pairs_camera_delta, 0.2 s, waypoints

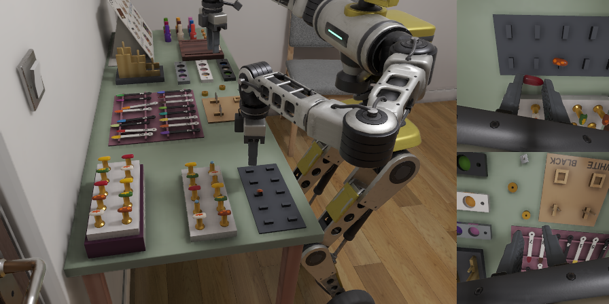R -52 -352 1295, -1 82 57, 49 50 -71, 27. L 59 10 946, 0 82 57, -3 57 -82, 28. Base. Camera 636, 1 -82 -57

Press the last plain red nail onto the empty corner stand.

R: position x=+0 y=+0 z=+0 | L: position x=-18 y=-3 z=+4 rotation rx=-0.1 ry=+15.4 rz=+10.8 grip=-27 | base forward=+0 left=+0 turn_left=+0.0
